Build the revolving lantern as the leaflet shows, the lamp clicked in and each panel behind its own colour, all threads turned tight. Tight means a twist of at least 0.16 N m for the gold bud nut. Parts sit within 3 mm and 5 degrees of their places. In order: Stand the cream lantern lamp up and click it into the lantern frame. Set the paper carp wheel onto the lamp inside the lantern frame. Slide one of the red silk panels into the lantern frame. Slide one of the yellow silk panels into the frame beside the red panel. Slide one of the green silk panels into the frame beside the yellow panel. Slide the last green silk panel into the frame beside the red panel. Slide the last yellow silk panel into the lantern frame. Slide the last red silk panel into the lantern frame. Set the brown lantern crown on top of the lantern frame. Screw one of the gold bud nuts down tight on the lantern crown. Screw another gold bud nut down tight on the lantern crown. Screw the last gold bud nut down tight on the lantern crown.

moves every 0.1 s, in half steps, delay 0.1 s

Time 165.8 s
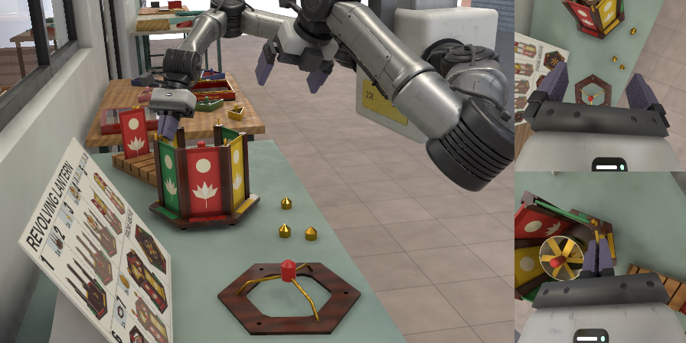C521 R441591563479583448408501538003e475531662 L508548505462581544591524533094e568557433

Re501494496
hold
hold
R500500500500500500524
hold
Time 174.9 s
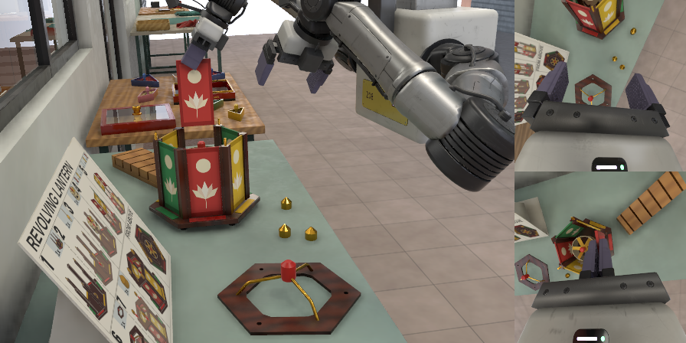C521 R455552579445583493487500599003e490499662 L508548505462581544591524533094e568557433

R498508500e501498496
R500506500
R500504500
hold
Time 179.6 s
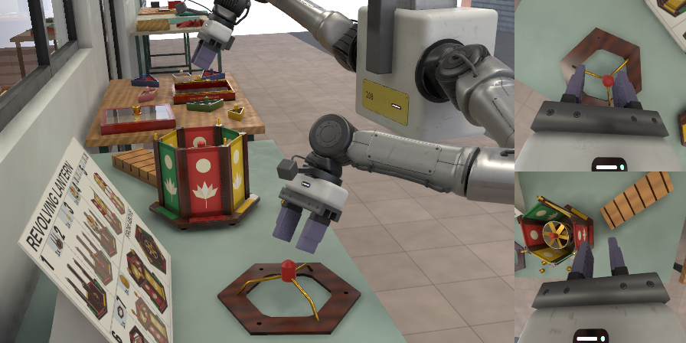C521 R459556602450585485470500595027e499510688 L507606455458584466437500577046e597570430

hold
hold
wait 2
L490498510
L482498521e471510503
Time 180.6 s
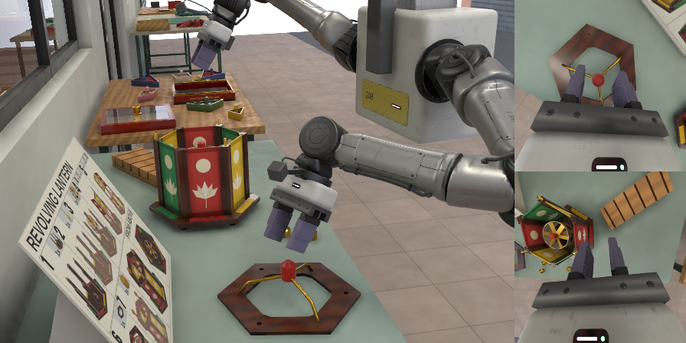C521 R459556602450585485470500596027e499510688 L503607460458584466437500578046e592573431

hold
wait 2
L500518500
L500536500
L502546502500500498500
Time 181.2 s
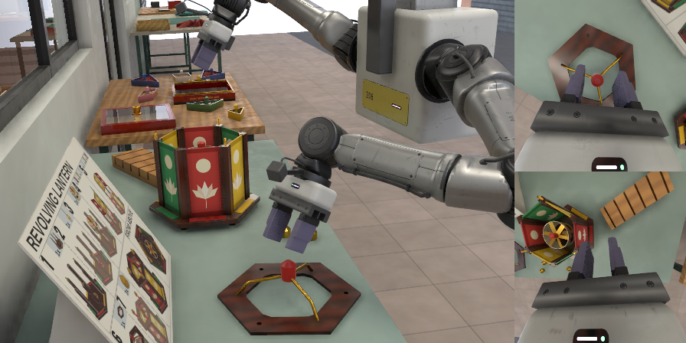C521 R459556602450585485470500596027e499510688 L503608459458584466437500578046e591574431

L502546502
L500538502
L500528500
L500514498
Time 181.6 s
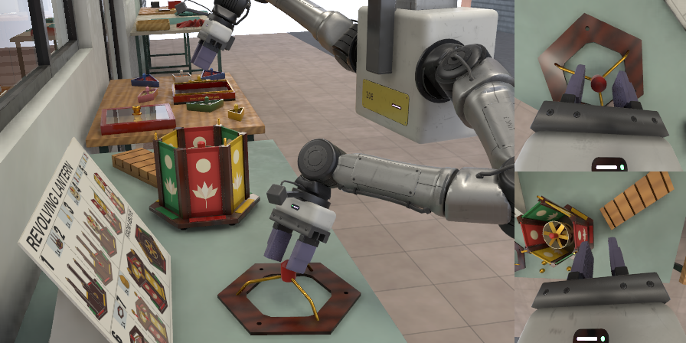C521 R459556602450585485470500596027e499510688 L503617460458584466437500578046e591578432

hold
hold
L500500500500500500460
L500500500500500500460
L500500500500500500460
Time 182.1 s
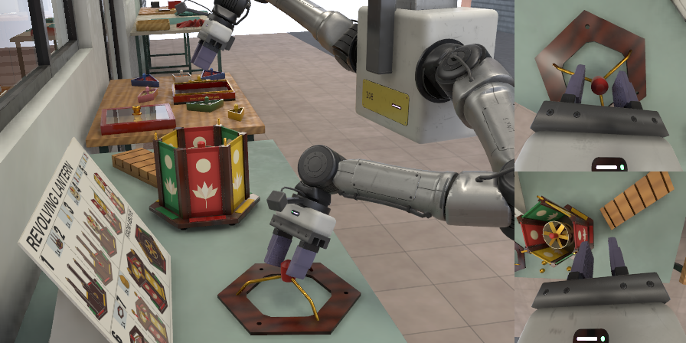C521 R459556602450585485470500596027e499510688 L503619460458584466437500578046e591578432

L500500500500500500460
L500500500500500500467
hold
hold
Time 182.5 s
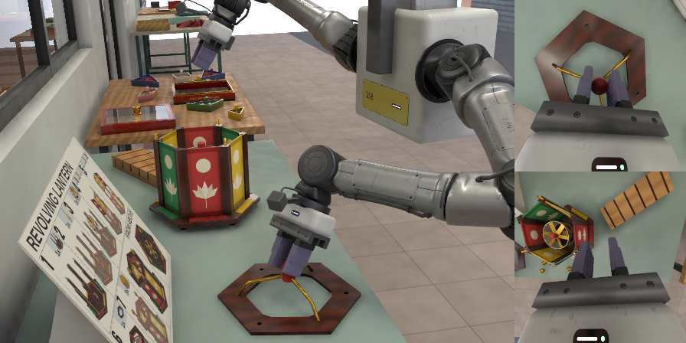C521 R459556602450585485470500596027e499510688 L503619460458584466437500578026e591578432

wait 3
L500478500
L500454502500502500500
L497424504500506500500
L494402509500512500500
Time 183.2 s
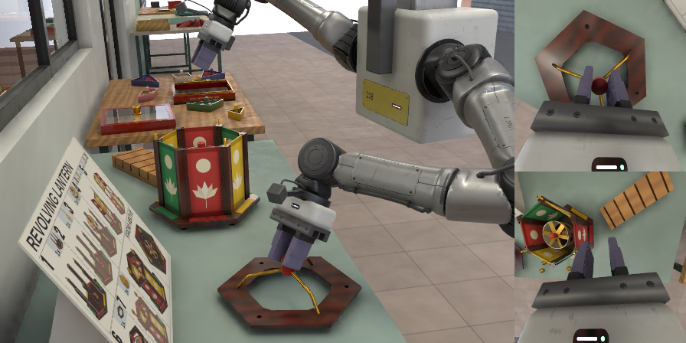C521 R459556602450585485470500596027e499510688 L503615460458584466437500578025e591577431

L487388524500518500500
L480388539500520502500e457472500
L473396556500522502500e436476506
L466406571500522500500e414482514
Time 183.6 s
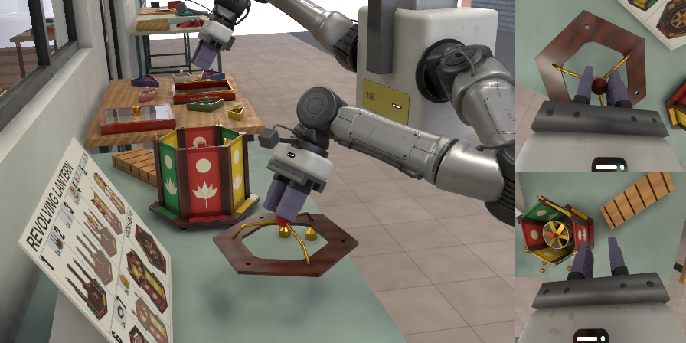C521 R459556602450585485470500596027e499510688 L501592465454584471447500585025e586570431

L460420584500522500500
L456432593500520500500
L452444601500520500500e391462538
L452448603500518500500e401436538
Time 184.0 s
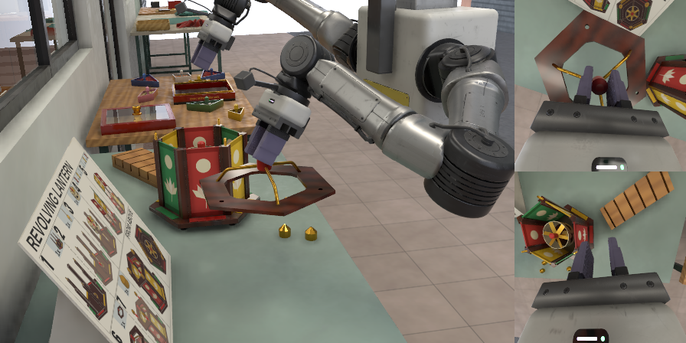C521 R459556602450585485470500596027e499510688 L493574482451584479461500592025e565567435

L454450603502518502500e413422542
L454452605502520502500e415434549
L454452605500520500500e417440560
L452454605500518500500e425438563
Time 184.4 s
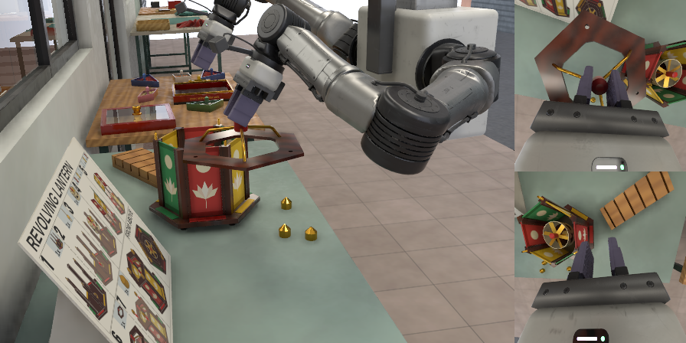C521 R459556602450585485470500596027e499509688 L482563505448584486475500597025e544553445

R500500500 L454452603502518500500e429442572
L454450603502518500500
L454454605500520500500
L454458605500520502500
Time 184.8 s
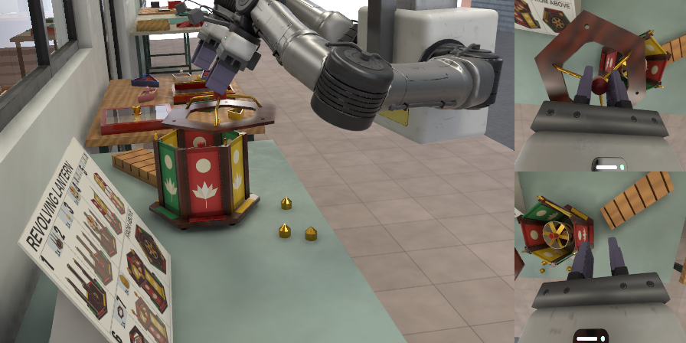C521 R459556602450585485470500596027e499510688 L472553528447584494488500599025e528541461

L456472602502520502500
L458494594502522502500
L465528575500524500500
L475556554500522500500
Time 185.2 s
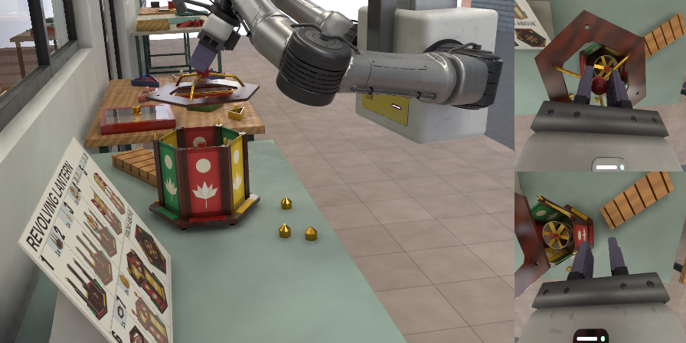C521 R459556602450585485470500596027e499510688 L462547550446584502504500600025e517537478

L486576532502518500500
L493580515502514500500
L497562504
L500540500500502500500
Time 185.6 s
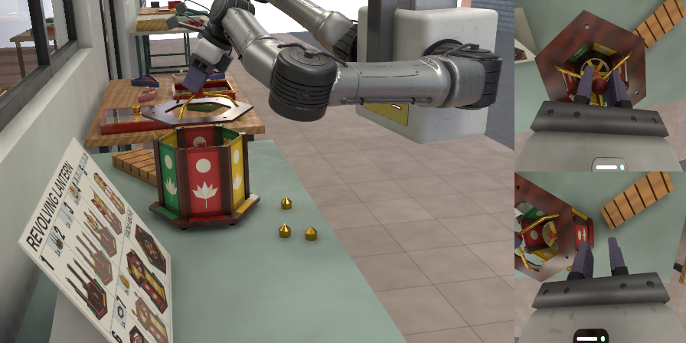C521 R459556602450585485470500596027e499510688 L458562559447584510518500598025e514546482

L500518500
hold
hold
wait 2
L500500498
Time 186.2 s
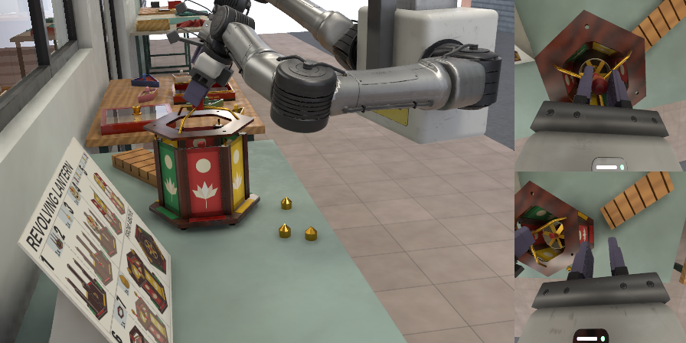C521 R459556602450585485470500596027e499510688 L458567559447584511519500598025e514549481

L500502498
L500506498
L500508500
L500508500
L500508500
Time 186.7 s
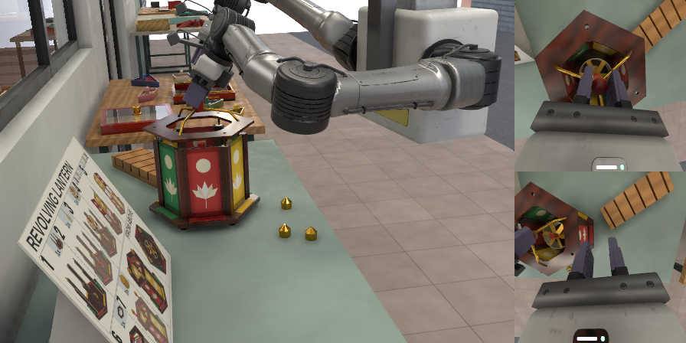C521 R459556602450585485470500596027e499510688 L458568558447584511519500598025e514550481

L500510500
L500510500
L500508500
L500508500
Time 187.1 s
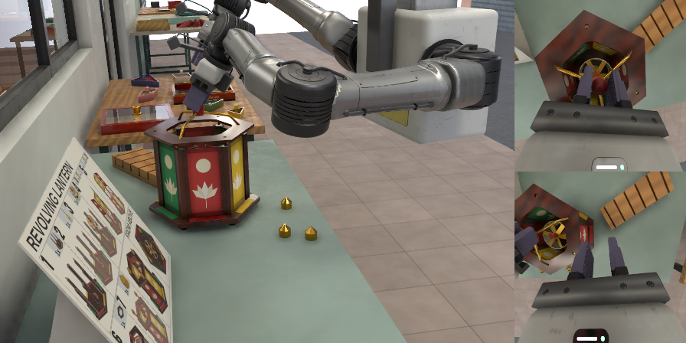C521 R459556602450585485470500596027e499510688 L458570559447584511519500598025e514551481

L500508500
L500508500
L500508500
L500510500
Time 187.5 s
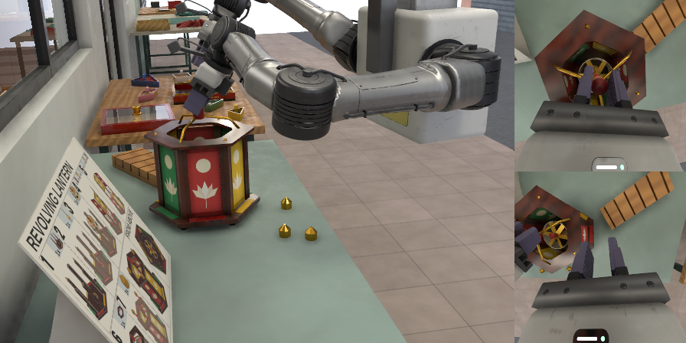C521 R459556602450585485470500596027e499510688 L458572559447584511519500598025e514552480

hold
L500502500
hold
hold
L500502500500500500521
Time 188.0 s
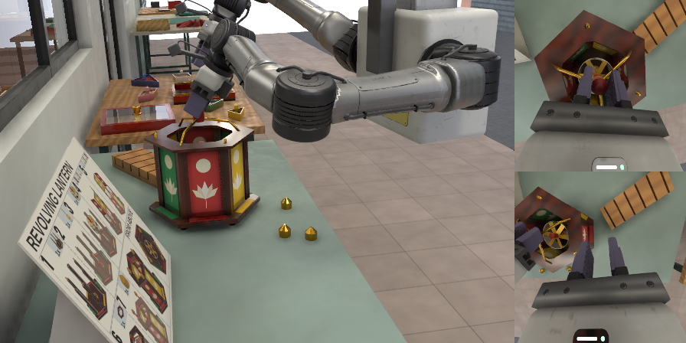C521 R459556602450585485470500596027e499510688 L458574559447584510519500598025e514553480

hold
L500500500
hold
hold
hold
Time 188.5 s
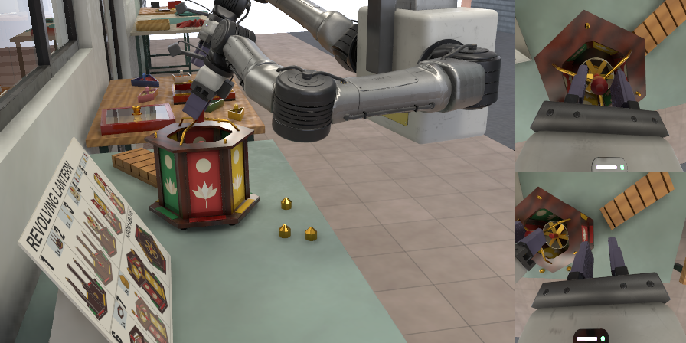C521 R459556602450585485470500596027e499510688 L458574559447584510519500598045e514553480

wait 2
L500480500
L500458500500500500497
L503440496
L510436492499500496500
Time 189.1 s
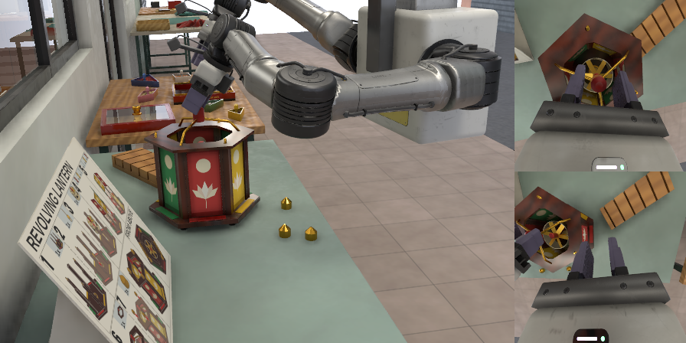C521 R459556602450585485470500596027e499510688 L458570559447584510519500598046e514551481

L526452479498498491500
L541474467498498487500
L560500450497498483500
L577520437497498483500
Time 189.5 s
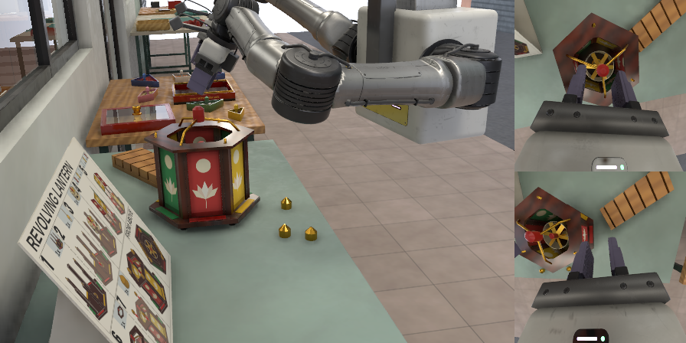C521 R459556602450585485470500595027e499510688 L464559554452587509518500598043e516544478

L587532429497496483500
L590536425496496481500
L590542425496498479500
L587550429496498477500
